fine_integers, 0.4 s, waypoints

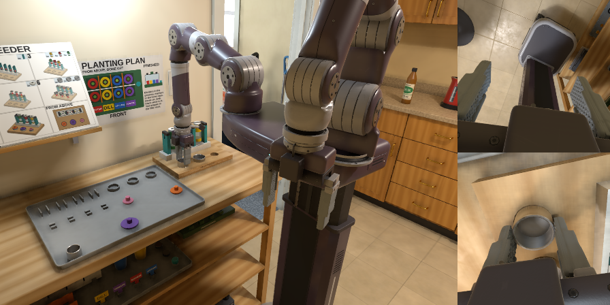R 92 -528 934, 1 -1 -100, 11 -99 1, 46. L 279 254 1214, -1 0 -100, 29 -96 0, 94. Base. Camera 651 559 1538, -54 -73 -42, -81 58 3
9216,-52786,93402,31303,1720,154,4571,27856,25438,121441,-31046,-4645,74,9400,0,0,0

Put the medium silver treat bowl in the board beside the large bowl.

9191,-52777,93204,31349,1727,252,3580,27848,25495,121421,-31053,-4647,97,9400,-14,-1,-1
